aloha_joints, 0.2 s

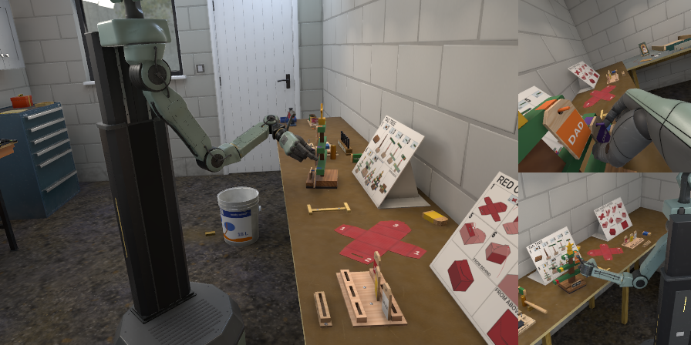R joints -86 25 86 -66 -102 141, 354 547 151, 69 47 -56, 56 -83 0, 21, tips 20 29 149, 20 84 150, 8 54 75, -13 51 67. Torso joints 595. Base. Camera 1334 -640 601, -71 63 -32, 68 73 -6
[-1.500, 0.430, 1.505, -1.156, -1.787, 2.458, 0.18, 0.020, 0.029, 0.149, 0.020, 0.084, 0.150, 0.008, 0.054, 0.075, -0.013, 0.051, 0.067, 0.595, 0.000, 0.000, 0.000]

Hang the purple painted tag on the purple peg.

[-1.500, 0.430, 1.502, -1.155, -1.785, 2.460, 0.05, 0.020, 0.040, 0.146, 0.022, 0.072, 0.148, 0.008, 0.054, 0.075, -0.013, 0.050, 0.068, 0.595, 0.000, 0.000, 0.000]
